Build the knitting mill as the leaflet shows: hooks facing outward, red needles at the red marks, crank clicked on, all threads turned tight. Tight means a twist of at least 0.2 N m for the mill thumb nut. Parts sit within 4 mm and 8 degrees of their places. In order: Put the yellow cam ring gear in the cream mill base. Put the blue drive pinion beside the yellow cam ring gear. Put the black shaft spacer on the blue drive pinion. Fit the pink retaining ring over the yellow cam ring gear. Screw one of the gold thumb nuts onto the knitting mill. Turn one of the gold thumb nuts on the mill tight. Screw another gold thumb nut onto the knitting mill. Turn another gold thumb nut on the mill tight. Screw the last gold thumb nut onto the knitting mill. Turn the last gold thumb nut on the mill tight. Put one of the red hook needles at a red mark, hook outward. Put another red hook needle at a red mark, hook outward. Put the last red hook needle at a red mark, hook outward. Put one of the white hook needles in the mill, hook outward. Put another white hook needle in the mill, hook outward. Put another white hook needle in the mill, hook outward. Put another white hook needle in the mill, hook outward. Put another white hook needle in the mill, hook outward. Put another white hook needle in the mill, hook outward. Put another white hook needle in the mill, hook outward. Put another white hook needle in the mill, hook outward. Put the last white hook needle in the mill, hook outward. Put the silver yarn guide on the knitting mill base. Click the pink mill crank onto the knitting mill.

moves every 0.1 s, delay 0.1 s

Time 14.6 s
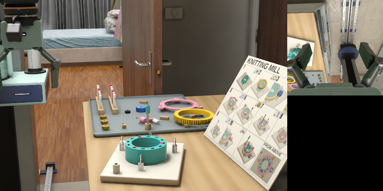C514 R442548456500600500401500484096e432498478

hold
R498494502
R495486506
R486481516500501500500
R476483529500502500500
R467490540
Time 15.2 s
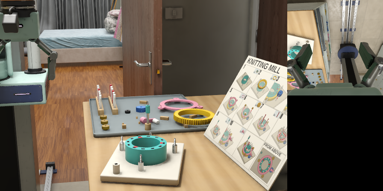C514 R440544459500600500401500484096e431495480

R462495545500502500500
R460499547500503500500
R460501548500503500500
R461503547500503500500
R462505546500503500500
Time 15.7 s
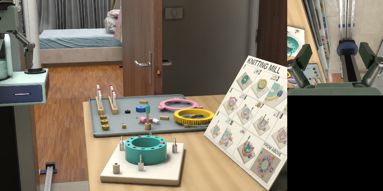C514 R423542479500600500401500488096e416493499

R468511538
R478518527
R488518515
hold
hold
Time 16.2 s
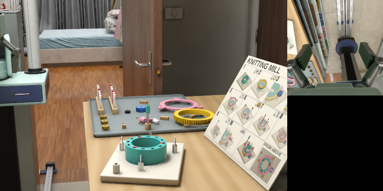C514 R412548492500600499400500490096e404498514

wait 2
B501500501
B502500505
B504500510
B506500515
B508500519
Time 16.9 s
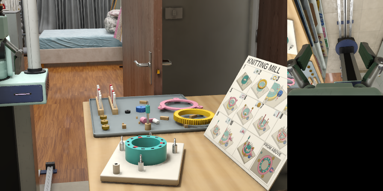C514 R415548492500600500401500489096e406499515

B510500524
B512499529
B515498534
B518499538
B521498542
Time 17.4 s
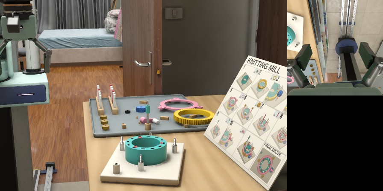C514 R433548494500600500402500479096e422499515

B524496546
B528495551
B531493555
B534491558
B537488561
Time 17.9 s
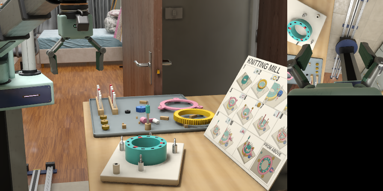C514 R465548499500600500408500461096e450499517

B540485564
B544482568
B546478571
B548473573
B550469575
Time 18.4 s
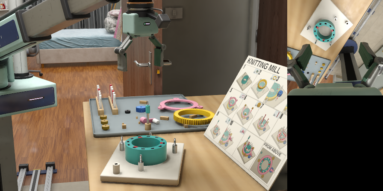C514 R503548508500600500420500440096e483499522

B551465578
B551460580
R499500500 B550454581
B549449582
B547446583
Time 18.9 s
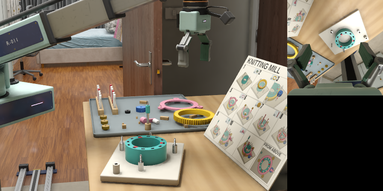C514 R536548523500600500442500419096e513499531

B544442584
B541438585
B538435585
B533433584
B528432584
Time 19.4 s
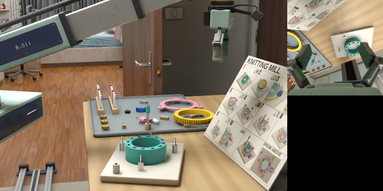C514 R555548543500600500471500404096e531499543

B523432584
B518432583
B513433581
B508435579
B505438578
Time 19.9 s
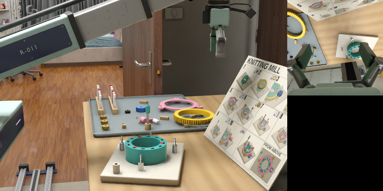C514 R554548563500600500502500400096e531499557

B501441576
B497445574
B494449571
B492454568
B491458565
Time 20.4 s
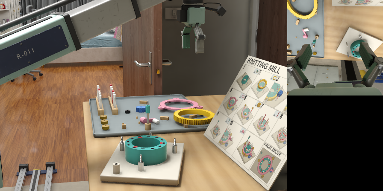C514 R536548582500600500530500405096e516499569

B490462562
B489466559
B488470555
B488474551
B489478547
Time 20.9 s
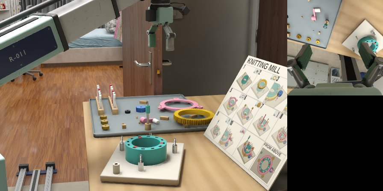C514 R512548595500600500552500414096e495499578

B490481543
B491484539
B492487534
B493490530
B494492525
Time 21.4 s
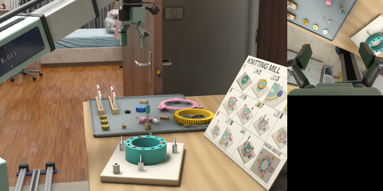C514 R490548603500600500565500424096e477499583

B495493520
B496495515
B498497511
B499498506
hold
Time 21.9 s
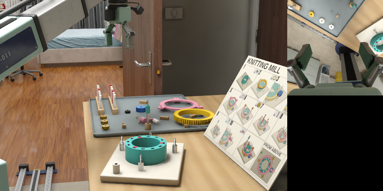C514 R479548606500600500570500429096e467499586

hold
hold
hold
hold
R506496502500498500500
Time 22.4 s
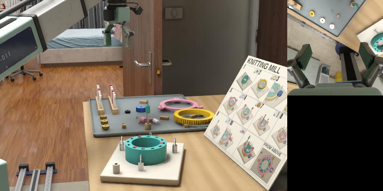C514 R479548607500600500570500429096e467499586

R514494504500496500460
R526507508500491500460
R536525511500486500460
R542540513500482500460
R545547514500481500472
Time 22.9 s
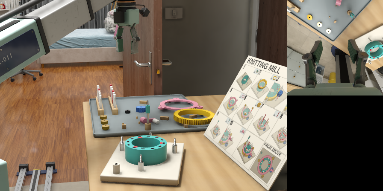C514 R488552610500600500578500438045e474501588

R546548513500482500500
R546549514500482500500
R546550513500482500500
R546550514501482500500
R546550513501482500500
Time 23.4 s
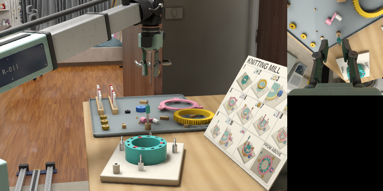C514 R508573616499600500592501462030e492519595

R546549514501482500500
R543550513500482500500
R539551512500483500500
R528547508500488499500
R517539504
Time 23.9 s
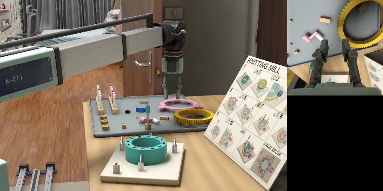C514 R527595621498600500599502488030e511538601

R508525501
hold
hold
hold
hold
R499505503
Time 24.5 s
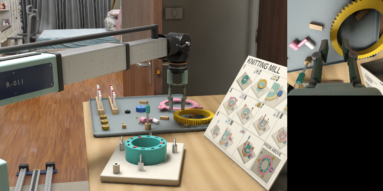C514 R530604622499600500600501491030e514547602

R498511504
R498515504
R499514502
R500511500
R500507500
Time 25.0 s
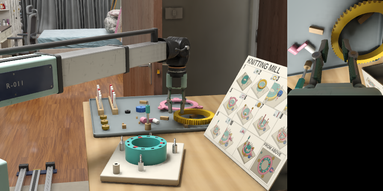C514 R529608623499600500600501491030e514551604

R500504500
hold
R500501500500500500470
hold
hold
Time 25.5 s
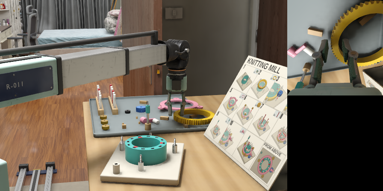C514 R529610623499600501600501491030e514553604

hold
hold
hold
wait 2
R500487500
R499474498
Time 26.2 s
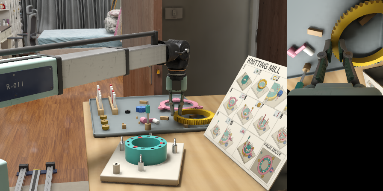C514 R529610623499600501600501490013e514553604

R495460489500501499500
R490455478500503499500
R483459464500509500500
R477469452500516500500
R472480444500519500500
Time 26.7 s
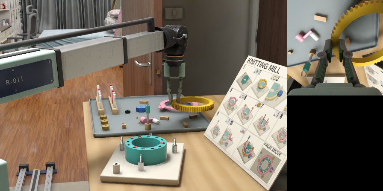C514 R527595617500600501599500487013e511540597

R470487440500520500500
R470490438499519500500
R470492437499519500500
R470492437499519500500
R469492438500519500500
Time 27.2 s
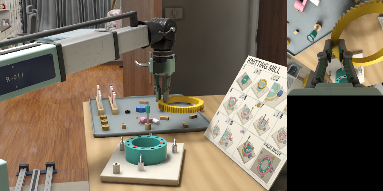C514 R514589591500600501591501459013e498534572

R470492438500518500500
R470492437500518500500
R469492437499518500500
R470494438499519500500
R471501441499519500500
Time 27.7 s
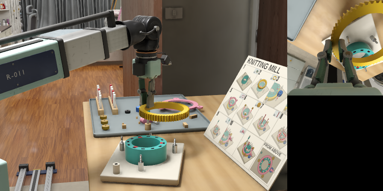C514 R501585564500600501576501435013e483532546

R474509446500517500500
R481519461500512500500
R489525477
R495521490
hold
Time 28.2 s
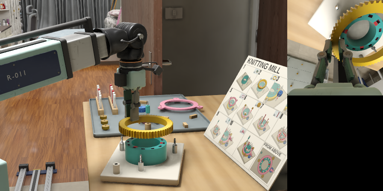C514 R491590543500600501560501420013e473536526

hold
R500500500
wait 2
R500501500
R500503500499500500500
R501505500
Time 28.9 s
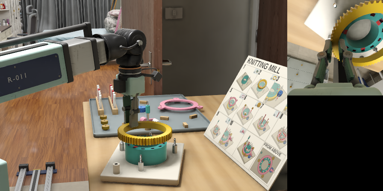C514 R491593542500600501560501420013e472539525

R501506499
R501507499
R501507499
R501507500
R501506500
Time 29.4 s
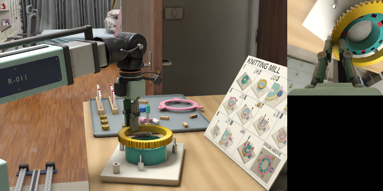C514 R491596542500600500560500420013e472541525

R500506500499500499500
R500506500
R500506500
R500505500
R500505499
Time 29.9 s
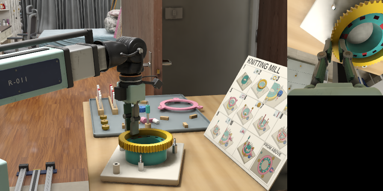C514 R491599542500600500560499420013e472543526

R500505500500500500510
R500504500500500500509
hold
hold
hold
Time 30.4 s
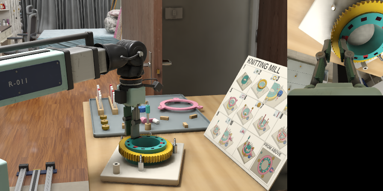C514 R491600542500600500560499420023e472545526

hold
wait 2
R500488500
R500476501
R500461506
R501455515500501500531
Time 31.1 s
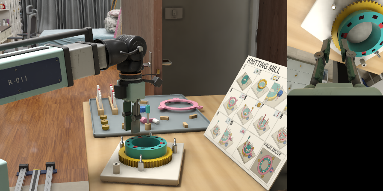C514 R491595542501600500560499420022e472542526

R502460529500506500500
R503471543500511500500
R503484555500516500500
R504493562500518500500
R504500565501519501500
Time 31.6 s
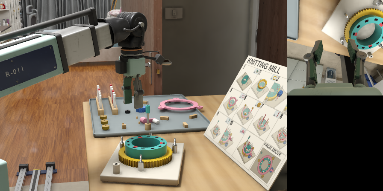C514 R492582558501600499548499412053e474530538

R504503565501518501500
R504504565501518500500
R504504565500517500500
R504504566500517500500
R504505565501517500500
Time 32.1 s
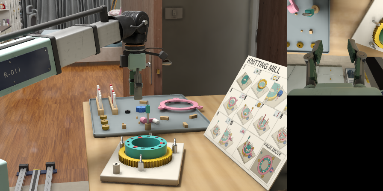C514 R494583586500600499523499403053e478530564

R504505565501518500500
R503504565501518500500
R504504565501517500500
R503504565500517500500
R504505565500517500500
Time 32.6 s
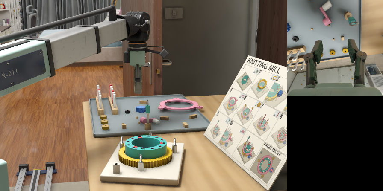C514 R495585615500600500496500400053e481531591

R504505566500518500500
R504506565501518500500
R504507564501518500500
R503512561501518500500
R503520556501517500500
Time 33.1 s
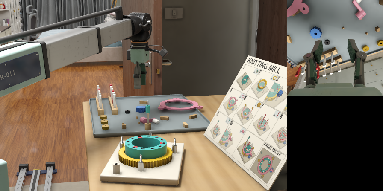C514 R497587643500600500469500405053e484533619

R502534543500512500500
R502545528
R501546514
R500539506
R500524502
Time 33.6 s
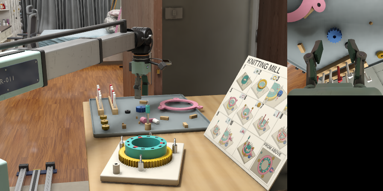C514 R498603658500600499457499410053e486545636

R500511500
hold
hold
hold
R499507501
R497514501
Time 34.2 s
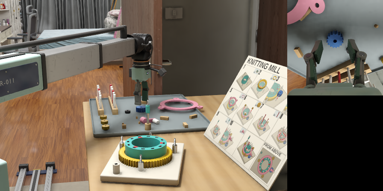C514 R498608658500600500457500410053e486551636

R497518501
R498517500
R500512500
R500508500
hold
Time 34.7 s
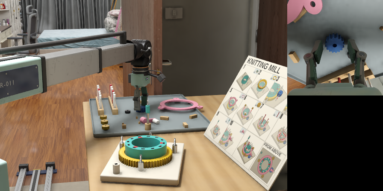C514 R497614658500600500457500410053e485556636

hold
R500500500500500500460
R500500500500500500460
R500500500500500500460
R500500500500500500460
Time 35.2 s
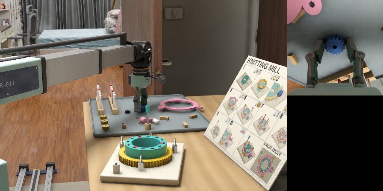C514 R497615658500600500457500410040e485557636

hold
hold
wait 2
R500488500
R500476500
R500463500
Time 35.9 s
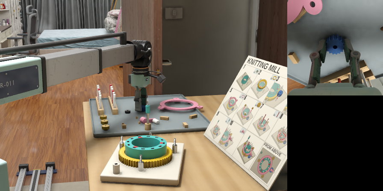C514 R497613658500600500457500410036e485557636

R500456498
R501452490
R502450479500501500500
R502459467500508500500
R503470459500516500500
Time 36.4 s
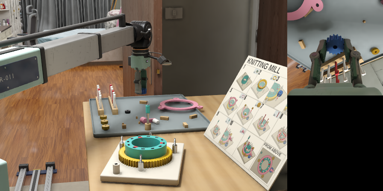C514 R497593654500600500456500410036e486540633

R503481451500521500500
R504487444500523500500
R504491438500524500500
R505492434500524500500
R505493433500524500500
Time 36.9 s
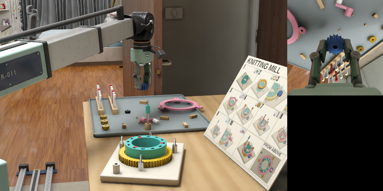C514 R499586631500600500430500428036e486532612

R505493432499524500500
R504493432499524500500
R505493431499523500500
R504493432500523500500
R505493432500524500500
